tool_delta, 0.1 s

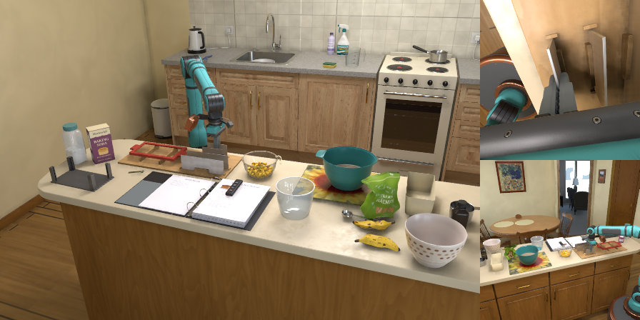R -142 881 1958, 0 100 0, -38 0 -93, 2. Base. Camera 1851, -2 44 90, 100 4 0

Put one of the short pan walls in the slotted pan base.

R500500479500500500498 B500500500
